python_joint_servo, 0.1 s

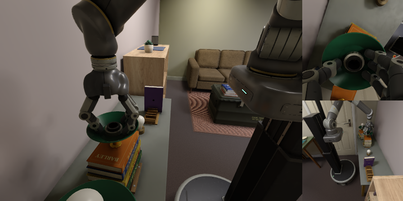R joints -64 48 -55 106 32 62 124, 554 202 240, 1 0 -100, -91 -42 -1, 65, tips 0 -39 175, 30 37 177, 0 49 178, -30 36 177. Torso joints 903. Base. Camera 385 532 510, 13 -88 -46, -99 -16 2
arm.servo_j([-1.111, 0.830, -0.962, 1.847, 0.554, 1.090, 2.164])
arm.gripper.move(0.065)
arm.move_thumb(0.000, -0.039, 0.175)
arm.move_index(0.030, 0.037, 0.177)
arm.move_middle(0.000, 0.049, 0.178)
arm.move_ring(-0.030, 0.036, 0.177)
torso.move(0.903)
base.move(0.000, 0.000, 0.000)

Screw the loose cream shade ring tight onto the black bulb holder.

arm.servo_j([-1.109, 0.832, -0.960, 1.850, 0.556, 1.087, 2.162])
arm.gripper.move(0.073)
arm.move_thumb(0.000, -0.047, 0.176)
arm.move_index(0.030, 0.044, 0.178)
arm.move_middle(0.000, 0.048, 0.179)
arm.move_ring(-0.030, 0.043, 0.179)
